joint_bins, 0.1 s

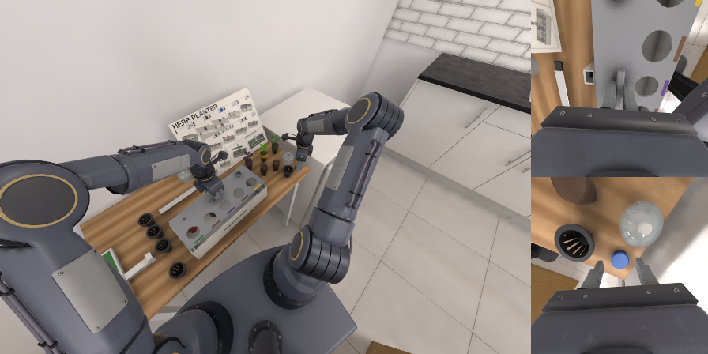R joints 43 38 15 86 -34 51 -58, 451 -474 40, 0 0 -100, 73 -68 0, 58. L joints -31 46 6 91 -23 57 -23, 430 -46 127, -2 -2 -100, -96 -29 2, 12. Torso joints 505. Base. Camera 37 -39 710, 51 -30 -81, -50 -86 0

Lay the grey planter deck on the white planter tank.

128 128 128 128 128 128 128 135 131 129 129 127 130 129 125 0 128 128 128 128
